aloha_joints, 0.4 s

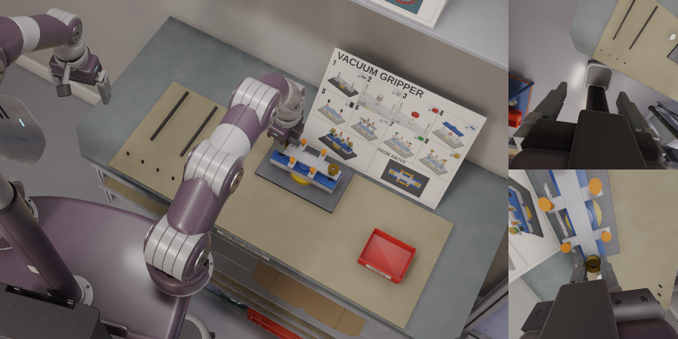R joints 14 62 13 69 0 36 97, 534 -307 116, -1 0 -100, -93 36 1, 27. L joints -8 5 19 107 0 48 7, 396 143 370, 0 0 -100, 0 -100 0, 94. Torso joints 917. Base. Camera -349 -407 1627, 46 9 -88, 25 -97 3
[-0.134, 0.089, 0.338, 1.873, 0.005, 0.836, 0.130, 1.00, 0.244, 1.087, 0.232, 1.202, -0.004, 0.627, 1.695, 0.29, 0.917, 0.000, 0.000, 0.000]

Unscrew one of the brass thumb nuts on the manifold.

[-0.133, 0.091, 0.338, 1.871, 0.005, 0.837, 0.130, 1.00, 0.241, 1.087, 0.236, 1.188, -0.012, 0.633, 0.818, 0.23, 0.917, 0.000, 0.000, 0.000]
